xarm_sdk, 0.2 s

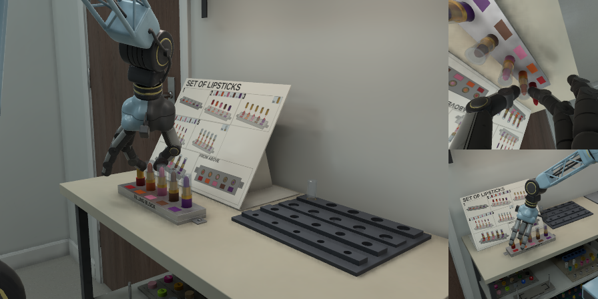R 543 315 86, 19 30 -93, -74 67 6, 13, tips 0 -18 174, 30 95 176, 0 19 177, -30 95 176. Camera -8 -517 327, 67 71 -21, 73 -69 0
arm.set_servo_cartesian([543.1, 315.3, 85.7, 176.3, 20.5, -133.6])
arm.set_gripper_position(75)
arm.move_thumb(0.0, -17.9, 174.1)
arm.move_index(30.3, 94.8, 176.4)
arm.move_middle(0.0, 18.8, 176.6)
arm.move_ring(-30.3, 94.5, 176.3)

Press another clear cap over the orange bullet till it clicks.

arm.set_servo_cartesian([542.3, 316.1, 87.5, 176.2, 19.9, -133.6])
arm.set_gripper_position(0)
arm.move_thumb(0.0, -18.9, 174.1)
arm.move_index(30.3, 94.7, 176.5)
arm.move_middle(0.0, 17.8, 176.6)
arm.move_ring(-30.3, 94.3, 176.4)
